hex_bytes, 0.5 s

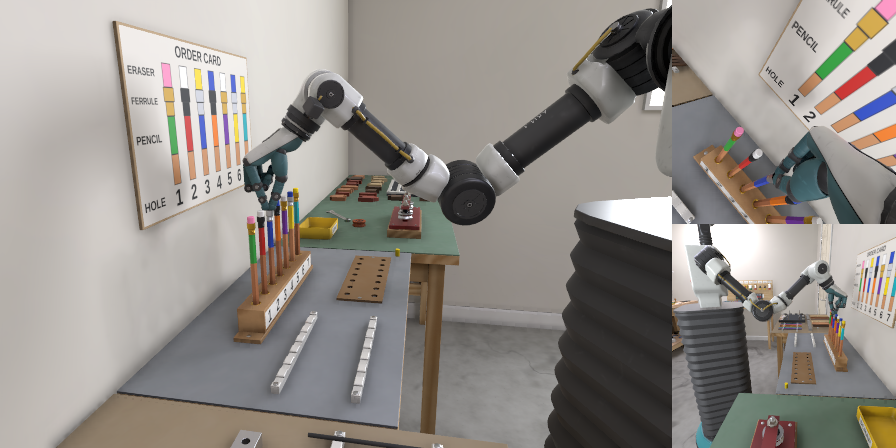R -127 167 774, 0 100 0, -100 0 -8, 0, tips 15 39 125, 17 50 125, 7 44 74, -10 40 65, -21 39 59. Base. Camera 1254, 0 26 97, 100 1 0

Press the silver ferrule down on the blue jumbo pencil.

80B7C99487F57FE800FFF80581C7FC8027E47EF8008017D18017FF7D38088007D8800800800
